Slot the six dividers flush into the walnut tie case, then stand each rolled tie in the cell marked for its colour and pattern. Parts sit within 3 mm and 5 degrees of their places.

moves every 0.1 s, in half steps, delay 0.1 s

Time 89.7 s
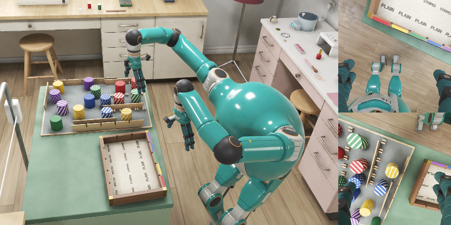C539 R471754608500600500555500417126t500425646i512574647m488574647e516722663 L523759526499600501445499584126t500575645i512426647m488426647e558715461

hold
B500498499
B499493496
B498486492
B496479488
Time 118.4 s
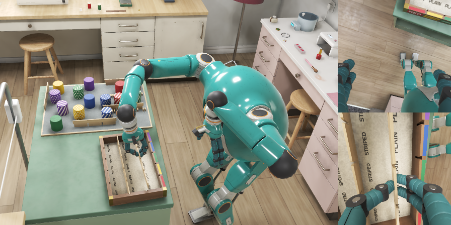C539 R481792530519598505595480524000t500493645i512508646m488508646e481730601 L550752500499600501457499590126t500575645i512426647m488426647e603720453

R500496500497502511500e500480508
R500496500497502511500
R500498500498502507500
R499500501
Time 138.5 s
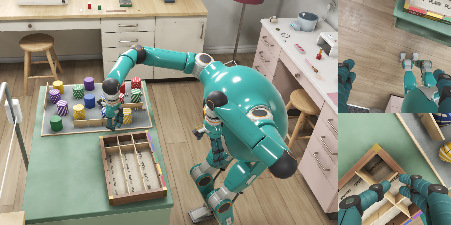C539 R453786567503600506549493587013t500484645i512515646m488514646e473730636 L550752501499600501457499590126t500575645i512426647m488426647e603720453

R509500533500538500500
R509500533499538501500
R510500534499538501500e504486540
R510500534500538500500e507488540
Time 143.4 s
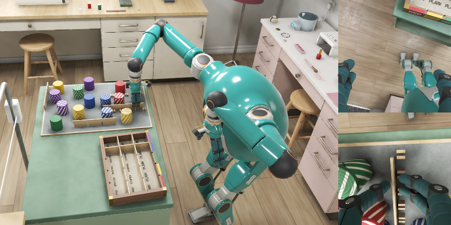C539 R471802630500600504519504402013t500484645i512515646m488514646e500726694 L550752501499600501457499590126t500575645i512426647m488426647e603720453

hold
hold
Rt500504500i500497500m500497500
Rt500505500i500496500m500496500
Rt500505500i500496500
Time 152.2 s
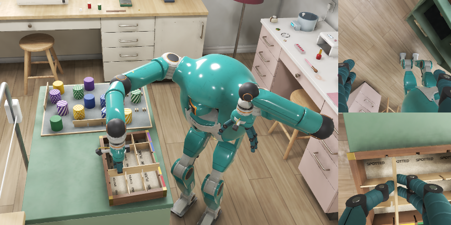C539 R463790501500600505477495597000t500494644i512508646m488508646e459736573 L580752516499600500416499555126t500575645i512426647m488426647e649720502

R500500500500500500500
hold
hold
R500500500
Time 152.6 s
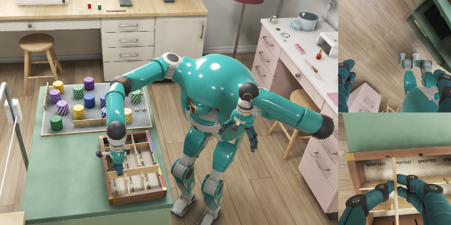C539 R463790501500600505477495597000t500494644i512508646m488508646e459736573 L580752516499600500416499555126t500575645i512426647m488426647e649720502

R502502496503500500500
R503506492
R505506490504498502500
R503506492504498502500
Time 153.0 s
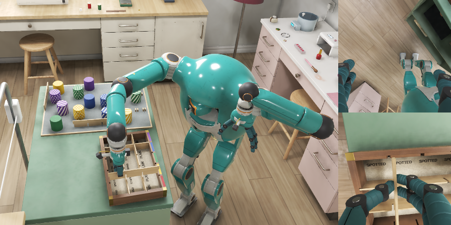C539 R463791500500600507476493597000t500494644i512508646m488508646e462737570 L580752516499600500416499555126t500575645i512426647m488426647e649720502

R502506490504500502500
R503508492
hold
R500506500
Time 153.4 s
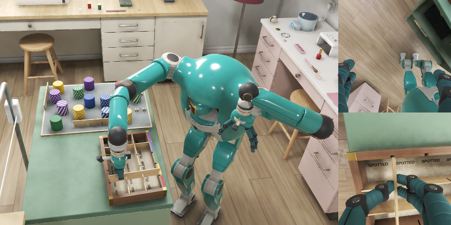C539 R464793498499600509476491597000t500494644i512508646m488508646e465737568 L580752516499600500416499555126t500575645i512426647m488426647e649720502

R499508501
R500510500
R500510500
R500510500
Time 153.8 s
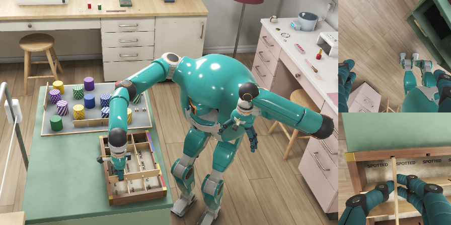C539 R464795499499600509476491597000t500494644i512508646m488508646e465738568 L580752516499600500416499555126t500575645i512426647m488426647e649720502

R500510500
R500510500
R500510500
R500508500
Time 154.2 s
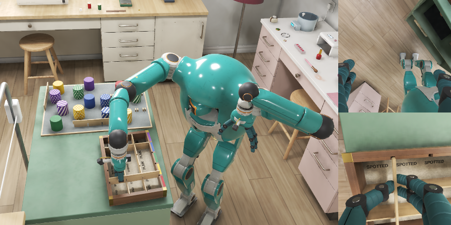C539 R464797499499600509476491597000t500494644i512508646m488508646e465739568 L580752516499600500416499555126t500575645i512426647m488426647e649720502

R503510500500498503500
R503510500500498506500
R501506501498500507500t500525485m500477487
R501504501
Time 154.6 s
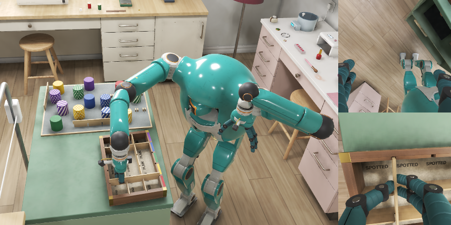C539 R464798499495600508476491597000t500493644i512508646m488508646e464740568 L580752516499600500416499555126t500575645i512426647m488426647e649720502

R504502502
R506504500
R503506500500500497500
R503508500502500496500
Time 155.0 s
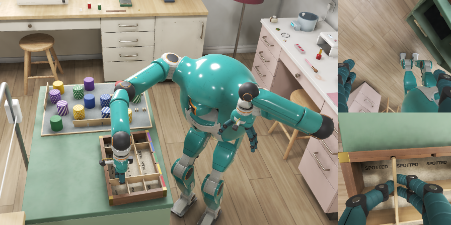C539 R464799499495600508476491597000t500493645i512508646m488508645e464740568 L580752516499600500416499555126t500575645i512426647m488426647e649720502

R503508500502500496500
R500508500502500496500
R499506499
R499506499
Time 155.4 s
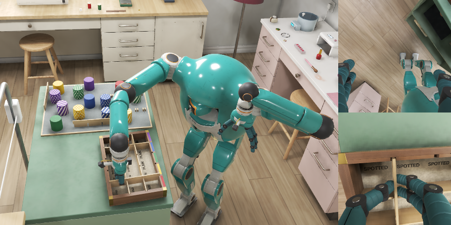C539 R464801499498600509476491597000t500493645i512508646m488508645e465742568 L580752516499600500416499555126t500575645i512426647m488426647e649720502

R499508499
R497510500
R499510501
R500512500
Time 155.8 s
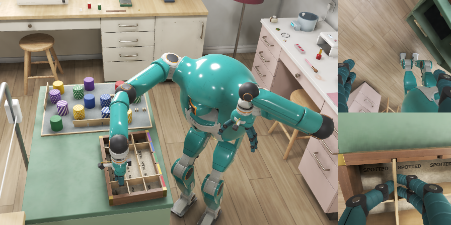C539 R464803499498600509476491597000t500493645i512508646m488508645e465743568 L580752516499600500416499555126t500575645i512426647m488426647e649720502

R500512500501500499500
R500510500500500497500
hold
hold
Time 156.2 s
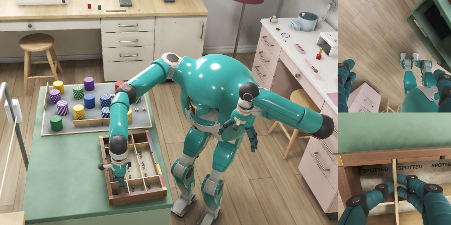C539 R464804499499600509476491597000t500493645i512508646m488508645e465743568 L580752516499600500416499555126t500575645i512426647m488426647e649720502

R499500499
hold
hold
hold
R500500500
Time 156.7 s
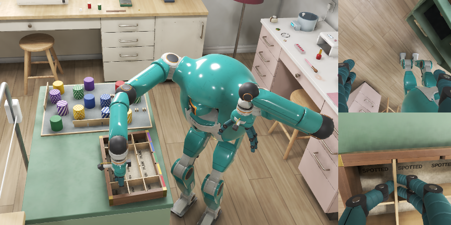C539 R464803499499600509476491597000t500493645i512508646m488508645e465743568 L580752516499600500416499555126t500575645i512426647m488426647e649720502

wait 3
Rt500521489i500481490m500481491
Rt500508496i500492497m500493497
Rt500499500i500501500m500501500
Rt500498500i500502500m500502500
Rt500497500i500503500m500503500
Rt500497500i500504500m500504500
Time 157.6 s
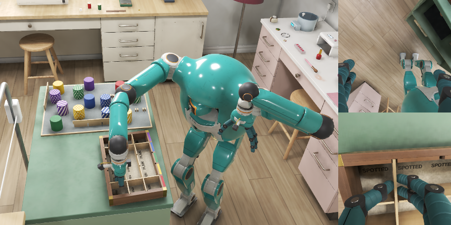C539 R464803499499600509476491597003t500490645i512511646m488511646e465743568 L580752516499600500416499555126t500575645i512426647m488426647e649720502

Rt500494500i500505500m500505500
Ri500503500m500503500
hold
hold
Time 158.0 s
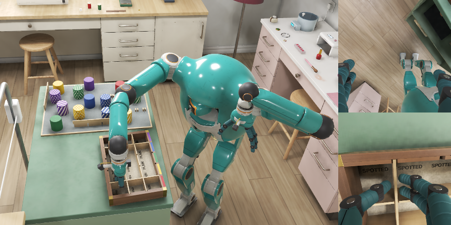C539 R464803499499600509476491597012t500485645i512514646m488514646e465743568 L580752516499600500416499555126t500575645i512426647m488426647e649720502

R500498500
R500474500
R500446503
R494424508500498500500
R484418521503494500500
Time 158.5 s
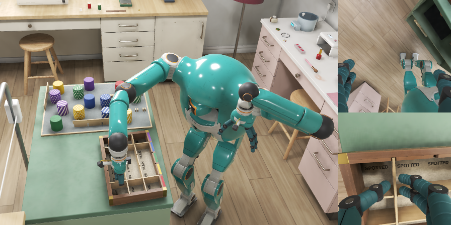C539 R464796499499600509475491597013t500484645i512514646m488514646e464738568 L580752516499600500416499555126t500575645i512426647m488426647e649720502

R461444547503484500500
R438476571503476500500
R426498585504472499500
R427502586506472497500
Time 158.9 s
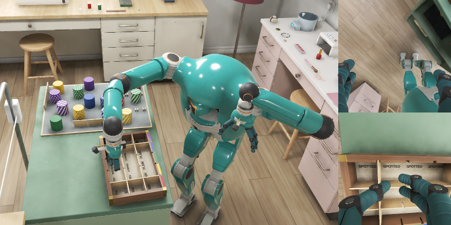C539 R454786510498599511463489592013t500484645i512514646m488514646e452734580 L580752516499600500416499555126t500575645i512426647m488426647e649720502

R430500586504472499500
R429500585504472499500
R427502586504472499500
R427502586506472500500
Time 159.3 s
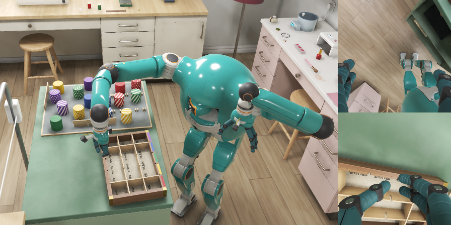C539 R439786529496599513444487582013t500484645i512514646m488514646e440733598 L580752516499600500416499555126t500575645i512426647m488426647e649720502

R429500585506472500500
R429502585506472500500
R429502585504472502500
R430502586504472502500
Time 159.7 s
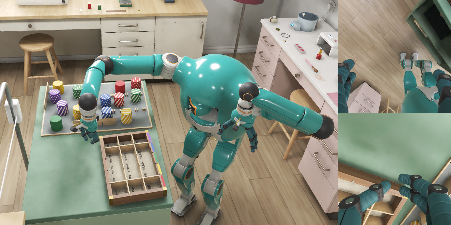C539 R423787548493599515428484568013t500484645i512514646m488514646e434732615 L580752516499600500416499555126t500575645i512426647m488426647e649720502

R430500586504472502500
R429500585504472502500e494486573
R429502585504472502500
R429502585504472502500
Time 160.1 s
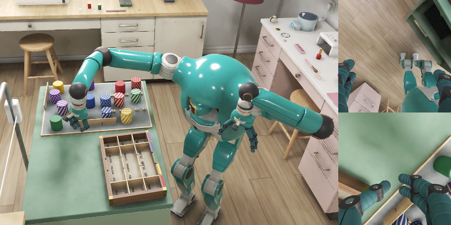C539 R408787567488598516416482551013t500484645i512514646m488514646e433730632 L580752516499600500416499555126t500575645i512426647m488426647e649720502

R429502585504470502500
R429500585504470502500
R430500586504472502500
R430502586503472503500
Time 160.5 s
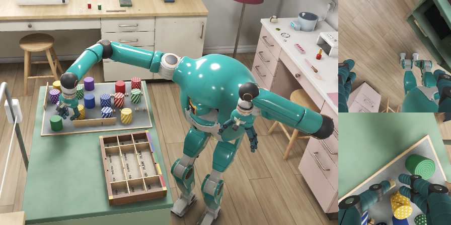C539 R393787586484597516407480531013t500484645i512514646m488514646e434729645 L580752516499600500416499555126t500575645i512426647m488426647e649720502

R429502588503472503500
R430502586503472503500
R429502585504472504500
R429502585504470504500
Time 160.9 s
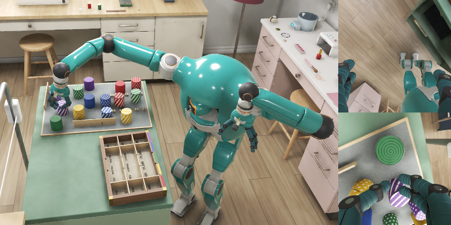C539 R377787604479597514403478511013t500484645i512514646m488514646e436728655 L580752516499600500416499555126t500575645i512426647m488426647e649720502

R430500586503470503500
R431500585503472503500
R439502573501476504500
R451502559501480504500
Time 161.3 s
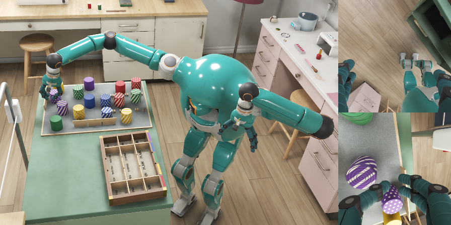C539 R363788623475596511404476490013t500484645i512514646m488514646e438727659 L580752516499600500416499555126t500575645i512426647m488426647e649720502

R472500534501488501500
hold
hold
R500500500
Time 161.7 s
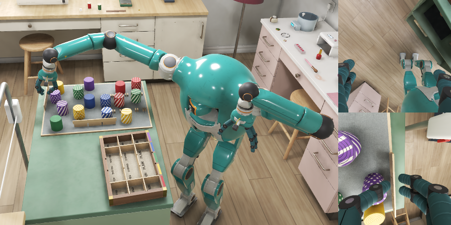C539 R358788629473596510405475483013t500484645i512514646m488514646e438728660 L580752516499600500416499555126t500575645i512426647m488426647e649720502

hold
R497510497
R489532488500498500500
R486550485500496500500
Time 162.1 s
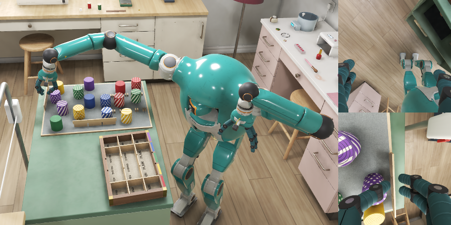C539 R357789628473596510405475483013t500484645i512514646m488514646e437729658 L580752516499600500416499555126t500575645i512426647m488426647e649720502

R492556491
R497548500
R500540500e499502493
R500530500
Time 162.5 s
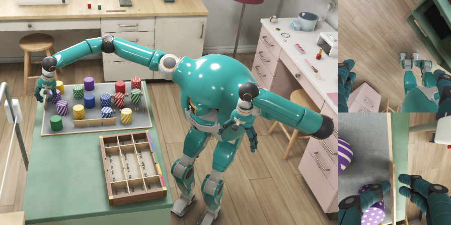C539 R355800627473596509405475481013t500484645i512514646m488514646e436732656 L580752516499600500416499555126t500575645i512426647m488426647e649720502

R500514497
hold
hold
Rt500503500i500498500m500498500
Rt500504500i500496500m500496500
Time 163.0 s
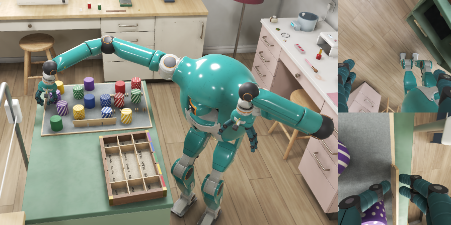C539 R355803627473596509405475481013t500484645i512514646m488514646e436732655 L580752516499600500416499555126t500575645i512426647m488426647e649720502

Rt500504500
Rt500504500i500496500m500496500
Rt500504500i500496500m500496500
Rt500504500i500496500
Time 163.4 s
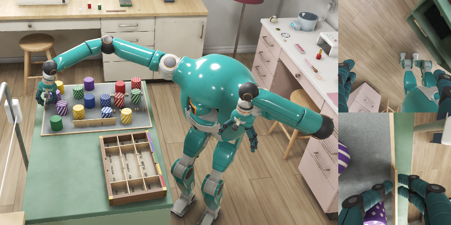C539 R355803627473596509405475481004t500489645i512510646m488510646e436732655 L580752516499600500416499555126t500575645i512426647m488426647e649720502

Rt500499500i500496500m500496500
Rt500504498i500497499m500497499
Rt500516492i500489495m500489495
Rt500527484i500481490m500482490
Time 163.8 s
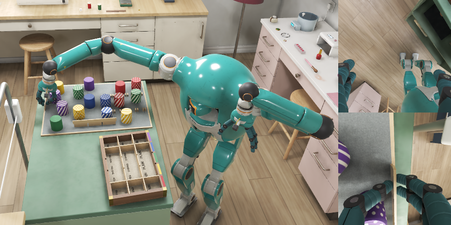C539 R355803627473596509405475481001t500490645i512508647m488508646e436732655 L580752516499600500416499555126t500575645i512426647m488426647e649720502

R500498500t500529482i500478488m500479489
R500474500i500478488m500479489
R500446500
R500426500
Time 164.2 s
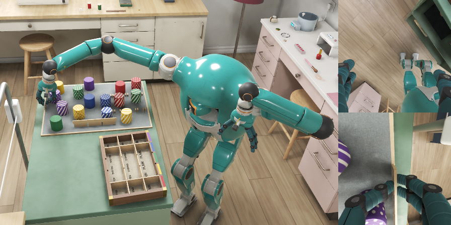C539 R355799627473596509405475481000t500493644i512508646m488507646e436730656 L580752516499600500416499555126t500575645i512426647m488426647e649720502

R504418496500502500500
R524432475500512500500
R550454451500522500500
R566476433501528499500
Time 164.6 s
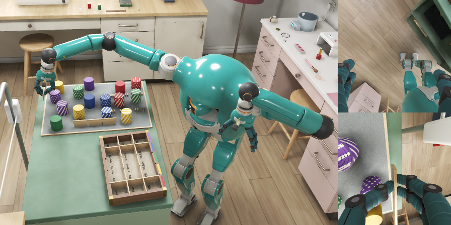C539 R359784623473596510404475487000t500493644i512508646m488507646e437727657 L580752516499600500416499555126t500575645i512426647m488426647e649720502

R574492427501532499500
R577500424500534497500
R577502424500534497500
R575500425500534497500
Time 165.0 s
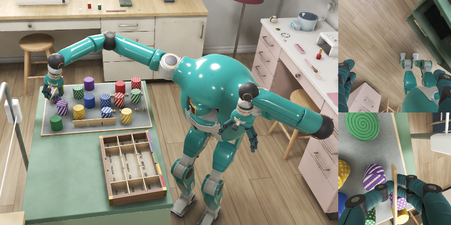C539 R375782608477596517404475510000t500493644i512508646m488507646e436727653 L580752516499600500416499555126t500575645i512426647m488426647e649720502

R577500424499534496500
R577500424499534496500e489502450
R575500425500534497500e492498447
R577500427500534497500e492502444
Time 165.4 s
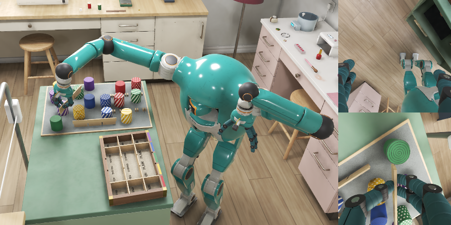C539 R391782591484596521409477534000t500493644i512508646m488507646e434727644 L580752516499600500416499555126t500575645i512426647m488426647e649720502

R577502427499534496500
R575502425499534496500
R575500425500534497500
R577500427499534499500
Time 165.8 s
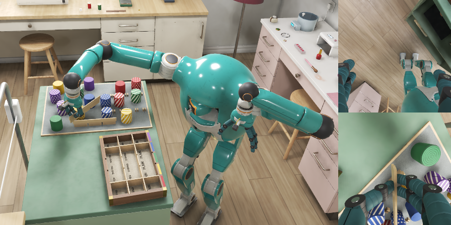C539 R408783575491597524419479555000t500493644i512508646m488507646e433729631 L580752516499600500416499555126t500575645i512426647m488426647e649720502

R577500427499534499500
R577500427497534497500
R577500424497534497500
R575500425499534499500e516498431
